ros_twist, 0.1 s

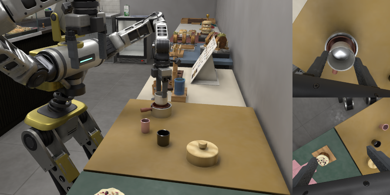R 340 -250 355, 0 0 -100, 0 100 0, 110. L 358 200 106, 0 0 -100, 72 -69 0, 58. Base. Camera 813 -820 530, -43 82 -37, 89 46 0

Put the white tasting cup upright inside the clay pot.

right_twist: {linear: {x: 0.000, y: 0.000, z: 0.000}, angular: {x: 0.00, y: 0.00, z: 0.00}}
right_gripper: {position: 0.110}
left_twist: {linear: {x: 0.009, y: 0.001, z: -0.089}, angular: {x: 0.00, y: 0.00, z: 0.00}}
left_gripper: {position: 0.049}
cmd_vel: {linear: {x: 0.000, y: 0.000}, angular: {z: 0.00}}
